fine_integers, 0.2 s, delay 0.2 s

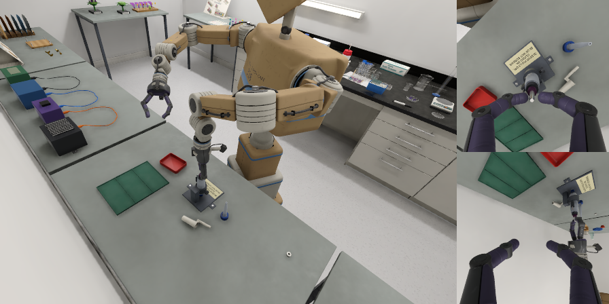R 503 -43 279, 26 83 -50, -95 30 0, 46, tips 0 -32 146, 0 31 146. L 380 199 152, 0 0 -100, 12 99 0, 14, tips 0 16 130, 0 -15 130. Base. Camera 540 752 808, -31 -66 -68, -93 35 9
50327,-4282,27889,-12926,17630,7450,4564,0,-3154,14614,0,3070,14642,38030,19907,15160,-1958,-31352,-20,1381,0,1581,12972,0,-1460,13046,0,0,0

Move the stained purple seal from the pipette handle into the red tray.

50331,-4284,27890,-12915,17617,7464,4578,0,-3130,14555,0,3012,14651,38075,19843,12892,-1959,-31365,-6,619,0,981,12972,0,-1392,13049,4,-9,-3
